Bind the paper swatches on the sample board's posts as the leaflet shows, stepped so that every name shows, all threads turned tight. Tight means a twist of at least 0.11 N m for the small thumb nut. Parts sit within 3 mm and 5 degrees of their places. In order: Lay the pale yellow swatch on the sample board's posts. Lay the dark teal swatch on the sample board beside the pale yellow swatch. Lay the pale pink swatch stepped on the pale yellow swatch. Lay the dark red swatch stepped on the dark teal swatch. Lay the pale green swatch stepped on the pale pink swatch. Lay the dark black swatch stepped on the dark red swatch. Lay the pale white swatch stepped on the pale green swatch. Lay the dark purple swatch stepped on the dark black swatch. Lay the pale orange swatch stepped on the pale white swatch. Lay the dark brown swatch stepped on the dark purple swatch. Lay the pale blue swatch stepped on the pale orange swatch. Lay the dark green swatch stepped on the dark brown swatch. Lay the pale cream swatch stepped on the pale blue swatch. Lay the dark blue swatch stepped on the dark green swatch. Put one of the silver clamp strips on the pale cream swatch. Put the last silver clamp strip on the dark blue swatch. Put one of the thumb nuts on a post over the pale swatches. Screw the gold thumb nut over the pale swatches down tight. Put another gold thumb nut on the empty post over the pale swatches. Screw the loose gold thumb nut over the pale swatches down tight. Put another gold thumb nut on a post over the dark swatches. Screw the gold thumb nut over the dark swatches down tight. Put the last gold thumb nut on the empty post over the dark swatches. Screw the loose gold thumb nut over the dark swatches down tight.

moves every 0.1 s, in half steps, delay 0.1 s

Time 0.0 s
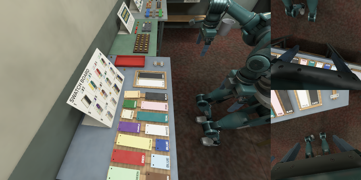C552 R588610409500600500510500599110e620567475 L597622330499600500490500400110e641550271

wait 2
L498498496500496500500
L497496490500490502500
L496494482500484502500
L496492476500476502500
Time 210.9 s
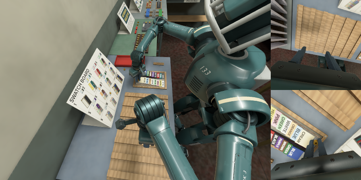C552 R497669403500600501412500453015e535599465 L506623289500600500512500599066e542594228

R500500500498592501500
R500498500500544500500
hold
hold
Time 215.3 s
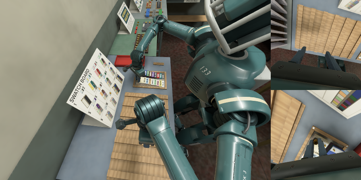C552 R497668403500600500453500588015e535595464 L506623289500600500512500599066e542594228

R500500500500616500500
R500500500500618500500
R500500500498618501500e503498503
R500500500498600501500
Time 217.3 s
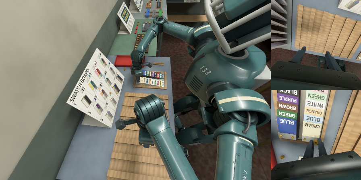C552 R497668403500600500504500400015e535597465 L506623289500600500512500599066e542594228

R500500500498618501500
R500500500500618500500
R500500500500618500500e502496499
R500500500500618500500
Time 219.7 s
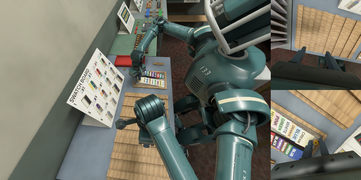C552 R497668403500600500437500422023e535598465 L506623289500600500512500599066e542594228

R500500500502382499500
R500500500502382499500
R500500500500382500500
R500500500500382500500
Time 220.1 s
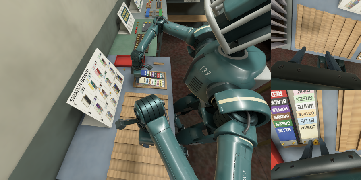C552 R497668403500600500522500402023e535597465 L506623289500600500512500599066e542594228

R500500500500382500500e499494498
R500500500500382500500
R500500500500382500500
R500500500502382499500
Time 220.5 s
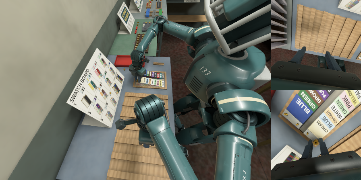C552 R497668403500600499590500457023e535597465 L506623289500600500512500599066e541594228

R500500500502382499500e497494497
R500500500500382500500
R500500500500382500500
R500500500502382499500
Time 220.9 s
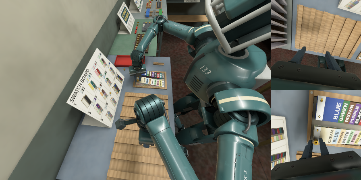C552 R497668403500600500584500554023e535596465 L506623289500600500512500599066e542594228

R500500500502382499500
R500500500500382500500e499494498
R500500500500382500500
R500500500502382499500
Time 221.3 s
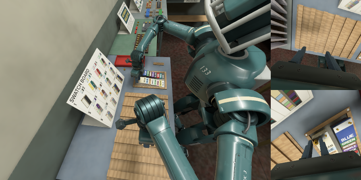C552 R497668403500600500510500599023e535596465 L506623289500600500512500599066e542594228

R500500500502384499500
R500500500502382499500
R500500500502408499487e500494500
R500500500500456500500
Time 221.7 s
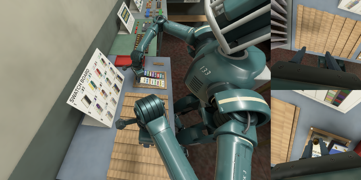C552 R497669403500600500443500582022e535595464 L506623289500600500512500599066e541594228

hold
hold
R500498500500528500500
R500498500500576500495
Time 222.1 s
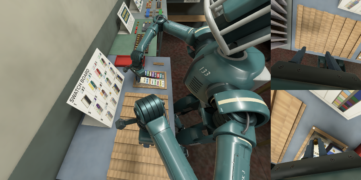C552 R497669403500600500446500584015e535595464 L506623289500600500512500599066e541595228

R500498500500608500504
R500498500498616501500e500498500
R500498500498616501500
R500498500498618501500
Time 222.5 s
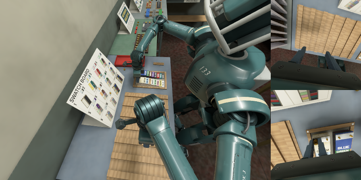C552 R497668403500600500528500596015e535596464 L506623289500600500512500599066e542594228

R500500500500618500500
R500498500500618500500e500498500
R500498500498618501500
R500498500498618501500
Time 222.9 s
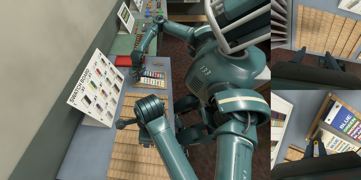C552 R497669403500600499593500538015e535596465 L506623289500600500512500599066e542594228

R500498500500618500500e500498500
R500498500501618502500
R500498500501618502500
R500498500498618501500
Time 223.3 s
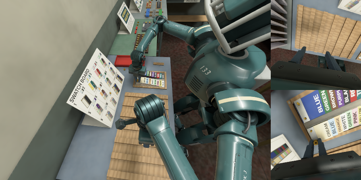C552 R497669403500600500587500451015e535597465 L506623289500600500512500599066e542594228

R500498500498618501500e501498502 Le502500499
R500498500500618500500
R500498500500618500500
R500498500501618502500
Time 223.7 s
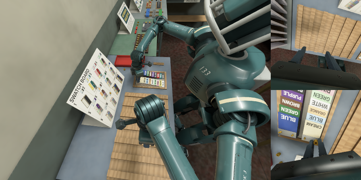C552 R497669403500600500516500401015e535597465 L506623289500600500512500599066e542594228

R500498500501620502500e501502502
R500498500498618501500
R500500500498618501500e501500502
R500500500500618500500 Le498506501
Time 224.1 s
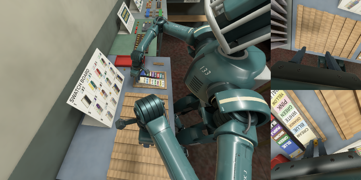C552 R497669403500600500432500427015e535598465 L506623289500600500512500599066e542593228

R500498500500618500500
R500498500498618501500e501500502
R500498500498592501500
R500498500500544500500
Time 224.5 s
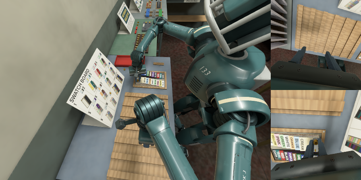C552 R497669403500600500400500499015e535598465 L506623289500600500512500599066e542594228

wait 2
R500498500500500500500
hold
R500498500500500500510
R500498500500500500508
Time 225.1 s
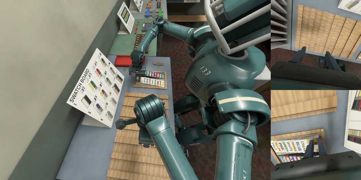C552 R497668403500600500400500504022e535598465 L506623289500600500512500599066e542594228

hold
hold
R500500500500472500500
R500500500500426500500
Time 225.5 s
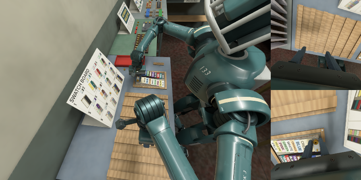C552 R497668403500600500400500496023e535598465 L506623289500600500512500599066e542594228

R502500499500394500500
R502500499502384499500e498494501
R500500500502382499500
R498500501500382500500
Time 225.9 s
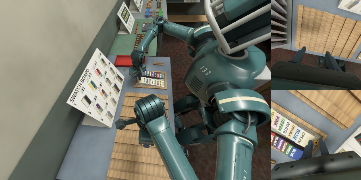C552 R497668403500600500437500422023e535598465 L506623289500600500512500599066e542594228

R500502500500382500500
R500500500500382500500e500492500 Le500502500
R500500500502382499500
R500500500502382499500
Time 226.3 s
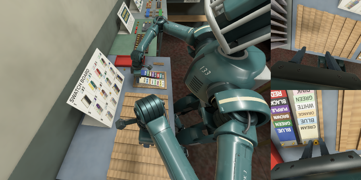C552 R497668403500600500522500402023e535597465 L506623289500600500512500599066e542594228

R500500500500382500500
R500500500500382500500e500496500
R500500500500382500500 Le498504501
R500500500500382500500
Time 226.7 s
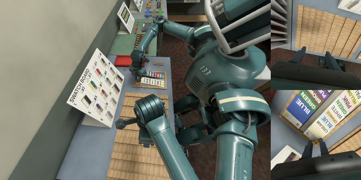C552 R497668403500600500590500457023e535597465 L506623289500600500512500599066e542594228

R500500500502382499500e500494500
R500498500502382499500
R500500500502382499500
R500500500500382500500
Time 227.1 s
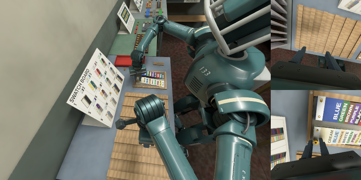C552 R497668403500600500585500553023e535596465 L506623289500600500512500599066e541594228

R500500500500382500500e500494500
R500500500502382499500
R500500500502382499500
R500502500502382499500
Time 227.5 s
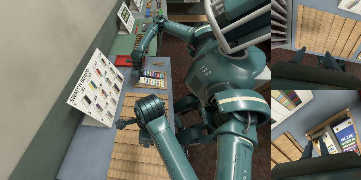C552 R497668403500600500511500599023e535596464 L506623289500600500512500599066e542594228

R500500500502382499500
R500500500502382499500e500494500
R500500500500408500486
R500498500500456500500
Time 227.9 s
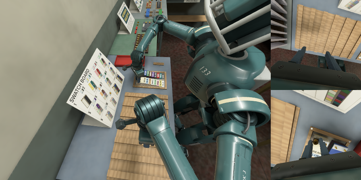C552 R497669403500600500443500582018e535595464 L506623289500600500512500599066e541594228

hold
hold
R500500500500528500500
R500500500500576500500
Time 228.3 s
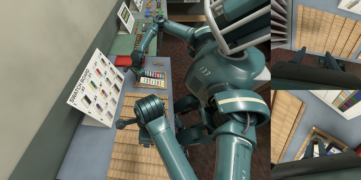C552 R497668403500600500446500584015e535595464 L506623289500600500512500599066e541594228

R500500500500608500504e501498502
R500500500500616500500
R500500500498618501500
R500500500498618501500
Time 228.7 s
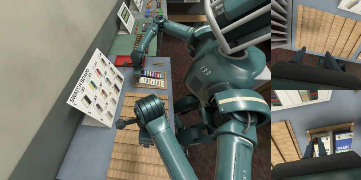C552 R497668403500600500528500596015e535596464 L506623289500600500512500599066e542594228

R500500500498618501500e503498503
R500500500498618501500
R500500500500618500500
R500498500498618501500
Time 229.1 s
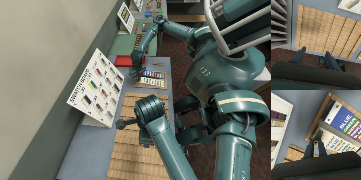C552 R497669403500600500596500527015e535596464 L506623289500600500512500599066e541595228

R501498502498618501500e503498503
R501500502500618500500
R500500500500618500500
R500500500500618500500
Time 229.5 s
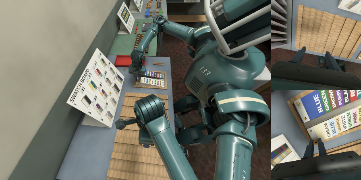C552 R497669403500600500587500451015e535597465 L506623289500600500512500599066e541594228

R501498502500618500500e500498500
R501498502500618500500
R500500500501618502500
R500500500501618502500
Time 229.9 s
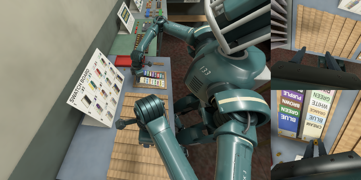C552 R497669403500600500504500400015e535597465 L506623289500600500512500599066e542594228

R500498500498618501500e499498498
R500498500498618501500
R500498500500618500500
R500498500500618500500
